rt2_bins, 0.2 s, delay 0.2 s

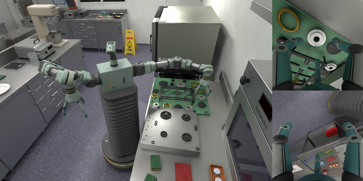R 416 -344 353, 0 0 -100, 0 100 0, 142, tips 0 -82 147, 71 41 147, -71 41 147. L 320 727 92, 0 -1 -100, 89 46 -1, 89, tips 0 53 146, 46 -26 146, -46 -26 147. Base. Camera 1297 -248 1080, -76 26 -60, 35 93 -5

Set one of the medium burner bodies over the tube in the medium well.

0 128 128 128 128 128 128 0 128 128 128 128 128 128 128 128 128 128 128 127 128 128 128 95 128 128 128 128 128 128 128 128 128 128 128 128
